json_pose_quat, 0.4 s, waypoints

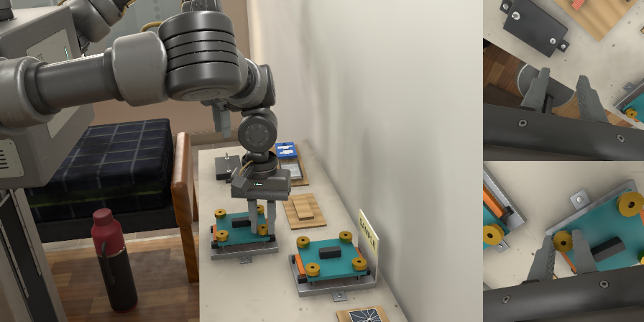R 516 -128 60, -2 -7 -100, -96 26 0, 23. L 441 180 152, 1 0 -100, 42 -91 0, 36. Camera 491 -902 592, -1 90 -44, 100 -3 -8
{"right": {"position": [0.516, -0.128, 0.060], "rotation": [0.029, 0.607, -0.794, 0.020], "gripper": 0.023}, "left": {"position": [0.441, 0.180, 0.152], "rotation": [0.002, 0.977, 0.214, 0.002], "gripper": 0.036}}

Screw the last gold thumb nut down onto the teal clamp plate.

{"right": {"position": [0.516, -0.129, 0.060], "rotation": [0.035, 0.169, -0.985, 0.004], "gripper": 0.000}}
